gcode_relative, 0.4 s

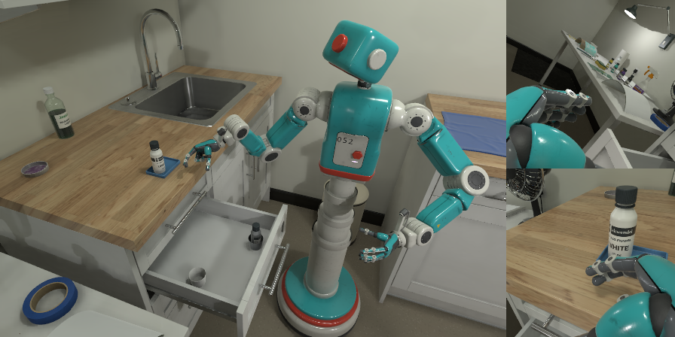R 314 -403 960, 80 4 -59, 6 -100 1, 58, tips 10 -3 82, 16 65 83, 5 64 83, -6 27 44, -14 25 39. L 340 76 862, 11 -99 0, -99 -11 1, 63, tips 10 8 81, 14 -69 82, 3 -70 83, -8 -70 80, -19 -69 68. Camera 924 -5 1451, -77 -28 -58, -35 94 0

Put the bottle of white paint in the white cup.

T1 G91 G1 X-34.9 Y-74.6 Z36.1 A0.2 B-0.8 C-9.7 S57.7
